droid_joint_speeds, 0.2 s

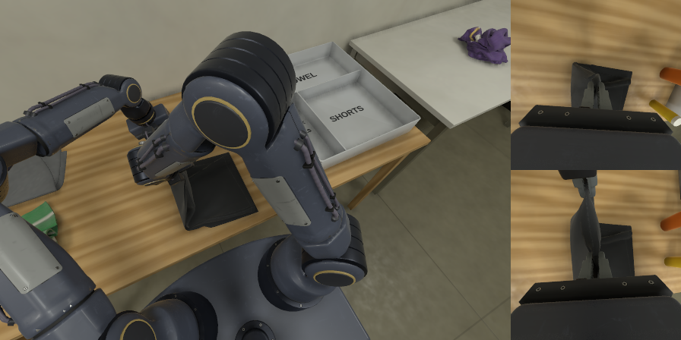R joints -54 47 -15 106 -52 39 80, 453 25 187, 46 -16 -87, 1 -98 19, 10. L joints 3 57 37 73 -47 63 43, 582 32 188, 9 -18 -98, 0 -98 18, 7. Torso joints 576. Base. Head -25 59. Camera 35 -28 774, 46 -22 -86, -42 -91 0

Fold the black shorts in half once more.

[0.03, -0.03, -0.13, 0.19, -0.15, -0.21, 0.09, 0.95, -0.10, 0.12, -0.04, -0.02, -0.02, -0.12, 0.10, 0.96, 0.000, 0.000, 0.000, 0.00, 0.00, 0.00]
